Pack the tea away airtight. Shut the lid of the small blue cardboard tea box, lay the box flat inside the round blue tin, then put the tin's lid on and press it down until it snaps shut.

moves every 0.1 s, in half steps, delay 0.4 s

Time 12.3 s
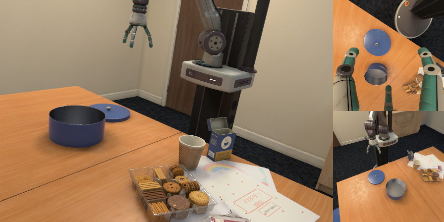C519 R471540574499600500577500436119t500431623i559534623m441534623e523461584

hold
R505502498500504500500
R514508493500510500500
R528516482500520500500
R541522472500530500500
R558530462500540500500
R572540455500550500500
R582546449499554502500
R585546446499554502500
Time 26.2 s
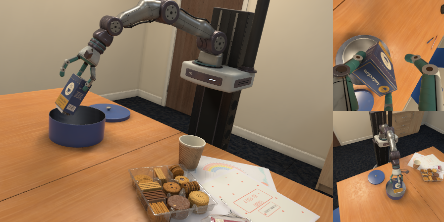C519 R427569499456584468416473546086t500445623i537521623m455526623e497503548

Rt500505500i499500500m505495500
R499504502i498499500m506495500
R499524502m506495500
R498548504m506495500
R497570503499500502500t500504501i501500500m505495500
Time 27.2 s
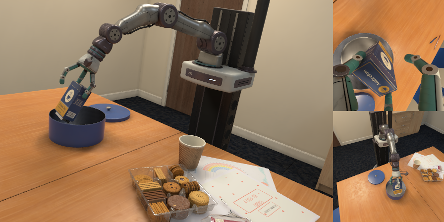C519 R427577499455584468416472546086t500445623i537521623m456526623e496508548

R524538519501500498500t500505500i498499500m507495500
R528536521503500497500t500506501i497498500m508494500
R526538520504500495500m508494500
R521544516t500505501i499499500m506495500
R517548512502500496500t500504500i501500500m505495500
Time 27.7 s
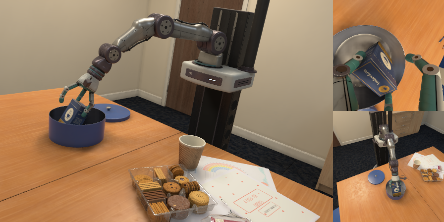C519 R428593500455583468416472547087t500445623i538522623m455526623e495517547

R511548509502500496500i502501500m505496500
R507546505504500495500t500503500m504496500
R501542503i502501500
R502526501m504497500
R501510503500500500500
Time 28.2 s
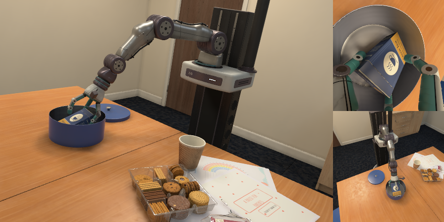C519 R434604504457585470415474546085t500445623i536521623m456525623e494519547

Ri501501500
Rt500503501m504497501
R500498500
hold
hold
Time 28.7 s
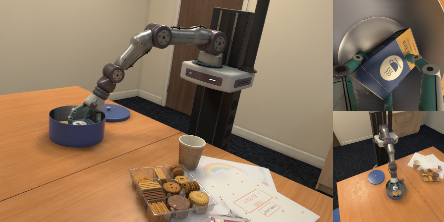C519 R434613505459587471415475546086t500444623i538522623m456525623e494526546

Rt500502500m502498500
Rt500499500m501500500
Rt500498500i502501500m498501500
Rt500496500i504502500m496502500
Rt500491499i513508500m491505500
Rt500487500i520511500m486508500
Rt500491500
Rt500497500
hold
Rt500501500
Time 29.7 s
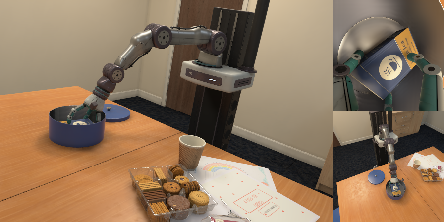C519 R434613504459587471415475546098t500439623i543525623m451528623e494526546

Rm501500500
hold
hold
R501498503
hold
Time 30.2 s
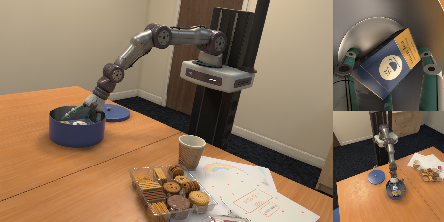C519 R434613504459587471415475546119t500431623i560535623m441534623e494526546

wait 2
R499474502501500498500t500511500i489494500m511494500
R499448502502500496500t500513500
R499418502505500493500t500511500i491495500m510494500
R502404505506500492500t500507500i491495500m510494500
R506404527507504490500t500506500i490494500m510494500
R511422555506508492500t500505500i491495500m510494500
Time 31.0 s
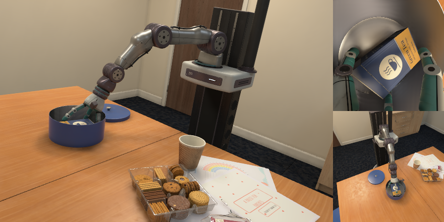C519 R434611504460587471415475545118t500434623i557533624m443533623e494525546

R517458586505512493500t500506500i491495500m510494500
R521490606502516495500t500507500i490494500m510494500
R523510615502518495500t500508500i490494500m510494500
R523518617502520495500t500508500i490494500m510494500
R521524616502520495500t500508500i489494500m510494500
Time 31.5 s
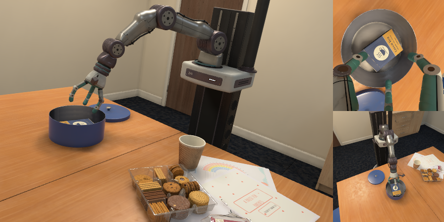C519 R436590509464590476414479547082t500449623i541524624m460523623e495506549

R522530614502520496500t500511500i493496500m505497500
R522532614502522496500t500512500i495497500m504497500
R522534613502524496500t500512500i497498500
R520538607502522496500t500502499i493496498m506496498
R518542598502520496500t500504500i498499500m501499500
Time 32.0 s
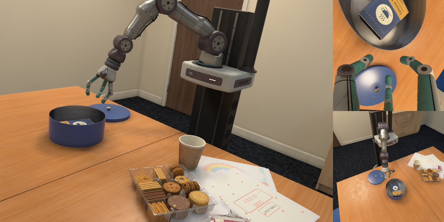C519 R442592536465592483422481559053t500460623i527516624m475515623e494495561

R513542574501516498500t500504499i496497498m504498498
R509536550501512498500t500509498i492495497m508495497
R505524528t500501500i502501500m498501500
Rt500499501m496502502
hold
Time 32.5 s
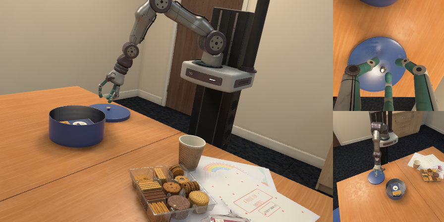C519 R447601562465593491433482572034t500472623i519511623m481511623e490495572

R501500503
hold
hold
hold
R498510504
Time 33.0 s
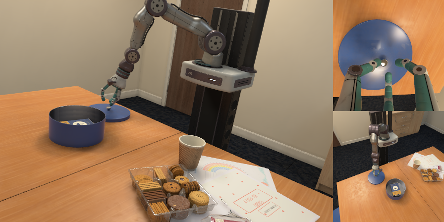C519 R449606568465593493437482576033t500476623i520511623m480511623e487499576

R498522505500502500500
R498528504
R499526502
R500524500
R502522501
R500514500
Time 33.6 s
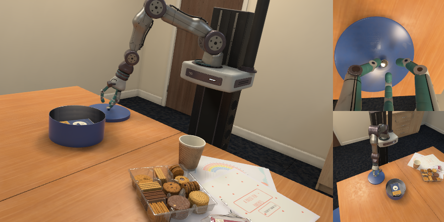C519 R448609569465594493438482576034t500476623i521512623m480512623e486501576

hold
hold
Rt500504500i496498500m504498500
hold
Rt500504500m504497500
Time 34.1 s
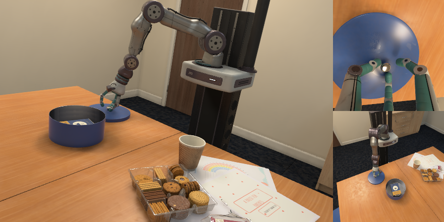C519 R448613569465593493438482576034t500476623i521512623m480512623e485506576

Rt500504500i496498500m504498500
Rt500504500m504498500
Ri496498500m504498500
Rt500504500i496498500m504497500
Rt500504500i496498500m501500500
R498504505t500502500i496498500
